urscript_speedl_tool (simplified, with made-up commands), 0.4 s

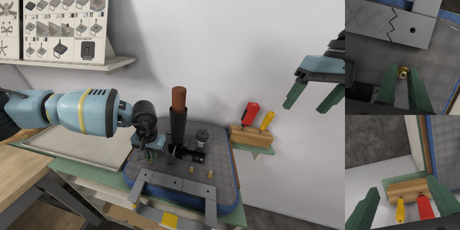R 363 160 271, -1 100 2, -97 -1 24, 70. L -84 403 276, 0 100 -1, -97 0 24, 17. Base. Head 0 35. Camera 485, 0 57 82, 100 0 0

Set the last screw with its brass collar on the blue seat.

right: speedl(in_tool([0.000, 0.000, 0.000, 0.00, 0.00, 0.00]), a=5)
right: rq_move(93)
left: speedl(in_tool([0.002, -0.001, 0.038, 0.00, 0.00, 0.00]), a=5)
left: rq_move(255)
set_base([0.000, 0.000, 0.000])
set_head([0.00, 0.00])
